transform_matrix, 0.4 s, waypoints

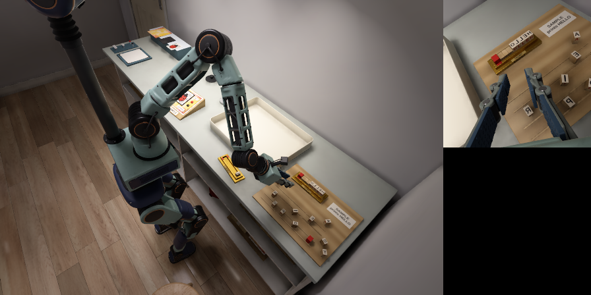R 429 -397 926, 68 -24 -70, -34 -94 -1, 30. Base. Camera -96 -673 1714, 38 54 -75, 83 -55 3
matrix: 0.655 -0.337 0.676 0.429 -0.242 -0.941 -0.235 -0.397 0.715 -0.009 -0.699 0.926; gripper: 0.030
base: 0.000 0.000 0.000

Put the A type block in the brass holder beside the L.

matrix: 0.457 -0.758 0.466 0.454 -0.529 -0.653 -0.542 -0.442 0.715 0.001 -0.699 0.925
